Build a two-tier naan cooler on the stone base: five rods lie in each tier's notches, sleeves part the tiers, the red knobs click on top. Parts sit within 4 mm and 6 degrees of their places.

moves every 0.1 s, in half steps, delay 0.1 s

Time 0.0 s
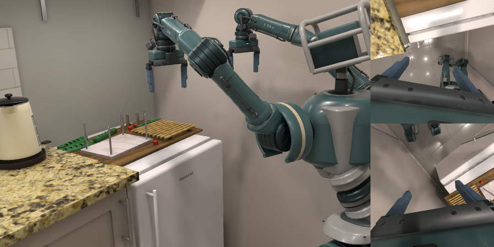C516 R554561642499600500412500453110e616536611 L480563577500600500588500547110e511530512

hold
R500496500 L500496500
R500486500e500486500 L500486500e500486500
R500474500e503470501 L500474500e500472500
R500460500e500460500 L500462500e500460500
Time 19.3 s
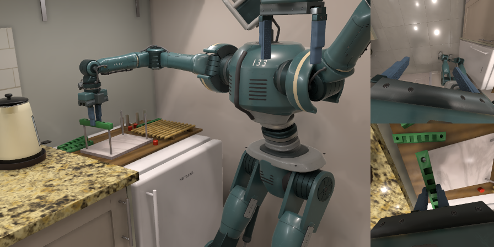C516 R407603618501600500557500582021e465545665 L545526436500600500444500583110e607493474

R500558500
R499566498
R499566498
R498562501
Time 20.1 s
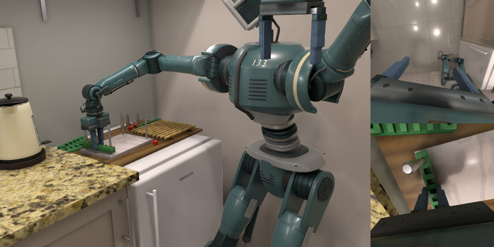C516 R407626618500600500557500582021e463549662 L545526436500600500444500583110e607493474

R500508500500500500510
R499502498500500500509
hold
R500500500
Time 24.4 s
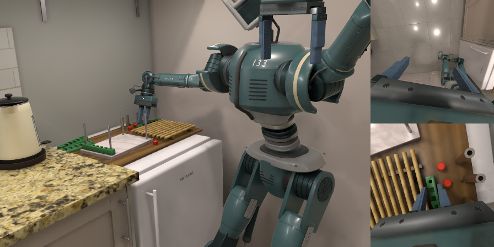C516 R442627705480594473421500561027e522576691 L545526436500600500444500583110e607493474

R501508502
R500512500
R500514500
R498510501
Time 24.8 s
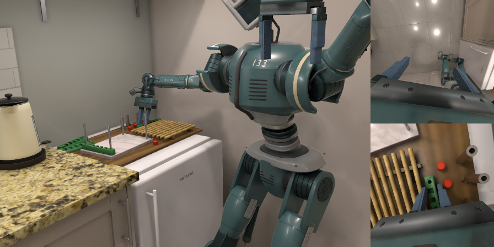C516 R442629705480594473421501561027e521576691 L545526436500600500444500583110e607493474

R498506501
hold
hold
R500500500500500500488
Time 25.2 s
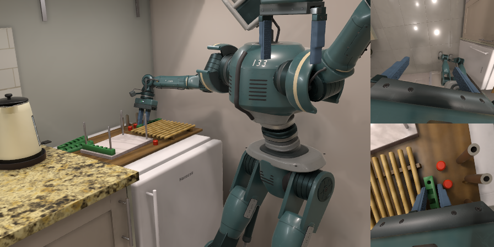C516 R441630706480594473421500561027e521576691 L545526436500600500444500583110e607493474

hold
hold
hold
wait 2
R500482500500500500490e502500499
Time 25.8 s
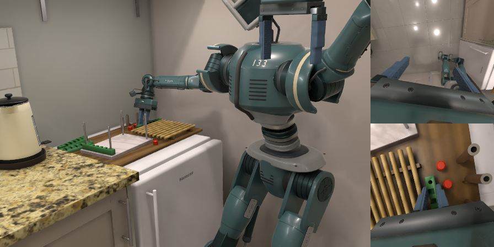C516 R441630706480594473421500561021e521576691 L545526436500600500444500583110e607493474

R500462500e503494501
R498442494500506500500e504486505
R494432487500514500500e506486504
R490438476500526500500e509492503
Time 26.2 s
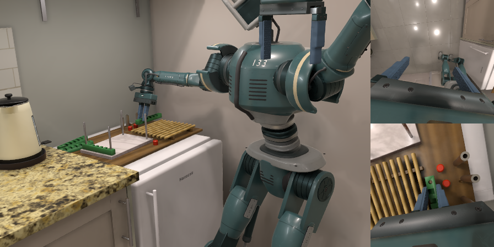C516 R441619704478594474424500565021e522574691 L545526436500600500444500583110e607493474

R486454471500534500500e515496501
R486466469500538500500e511500501
R485468467500538500500e508502499
R485470467500538500500e504504499
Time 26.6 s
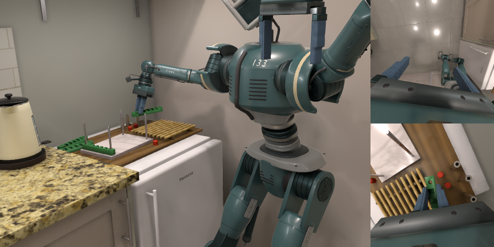C516 R438610697472594482447500584021e524574692 L545526436500600500444500583110e607493474

R486472469500538500500
R486474469500540500500
R488474468500540500500
R488476468500538500500
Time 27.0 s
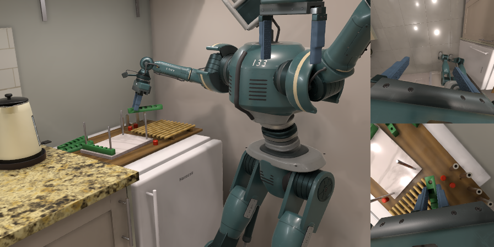C516 R435605691468594490470500595021e524573692 L545526436500600500444500583110e607493474

R488476468500538500500e485498500
R486476469500538500500
R488478468498538501500
R488480468500538500500
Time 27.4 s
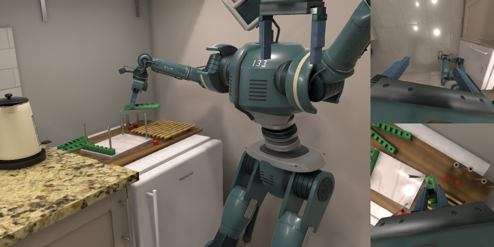C516 R432600684466594499497500600021e521572692 L545526436500600500444500583110e607493474

R488480468500540500500e470490499
R488480468499540498500e470492499
R490482468499538498500e466488498
R490484468500538500500e466486498
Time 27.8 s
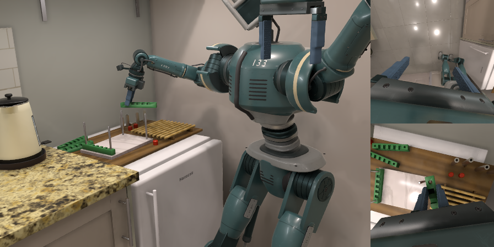C516 R429595677468594510528499596021e515570692 L545526436500600500444500583110e607493474

R490486468500540500500e463484497
R490490468500538500500e463484495
R491496471500536500500
R493508479500526500500
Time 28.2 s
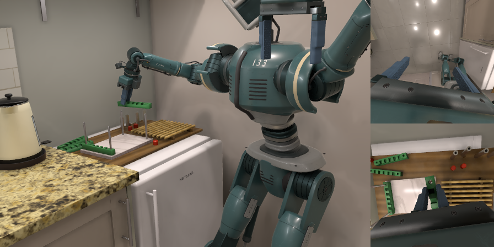C516 R427594670472594518553499585021e507566691 L545526436500600500444500583110e607493474

R496516489500514500500
R499512496
hold
hold
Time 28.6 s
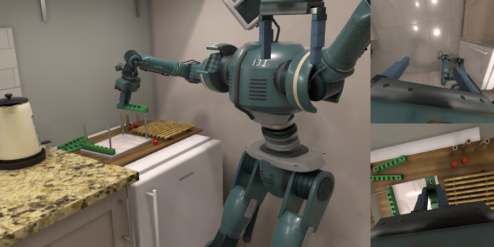C516 R427596670472594520556499583021e506566691 L545526436500600500444500583110e607493474

hold
R500506500498502501500
R500514500
R500518500
R500518500
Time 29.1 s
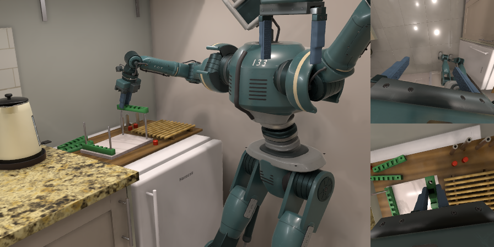C516 R427598670472594519557500582021e507566691 L545526436500600500444500583110e607493474

R502522499
R500532500
R502548499e511510501
R502558499500500500500e511512501
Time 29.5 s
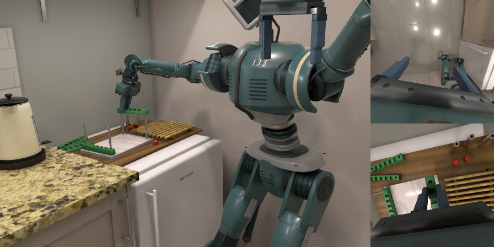C516 R427605670472594519557500582021e508566691 L545526436500600500444500583110e607493474

R502564499e511510501
R502568499
R502566499
R502562499
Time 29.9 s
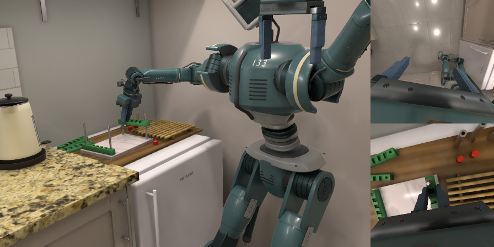C516 R427617670472594519557500582021e510567692 L545526436500600500444500583110e607493474

R502546499
R502530499e497504499
R502516499e499508498
R501510497499500498510
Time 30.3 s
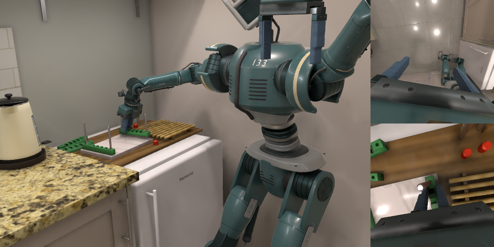C516 R427626670472594519557500582021e510568691 L545526436500600500444500583110e607493474

hold
hold
hold
hold
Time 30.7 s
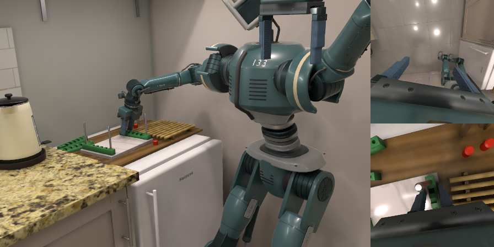C516 R427627669473594519557500582031e509568691 L545526436500600500444500583110e607493474

hold
R500482500
R500458500
R500428500501500502500
R500406500501500504484e500500500
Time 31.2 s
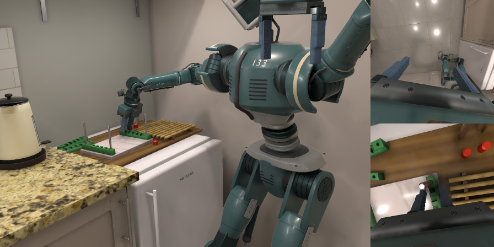C516 R427621669473594519557500582031e510567692 L545526436500600500444500583110e607493474

R500398500502500506500e497502499
R501406504502502506500e493500498
R507434517502514499500
R513466527504528494500
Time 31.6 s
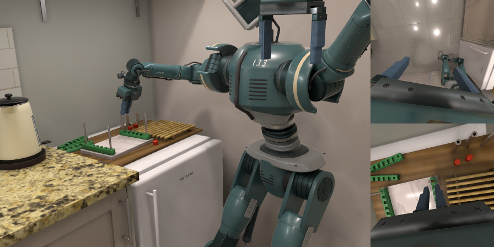C516 R427600670469593520558501582015e509567691 L545526436500600500444500583110e607493474

R515490535503536491500
R518502536503536491500
R520506536503536489500e495474504
R519508534501538489500e497466505
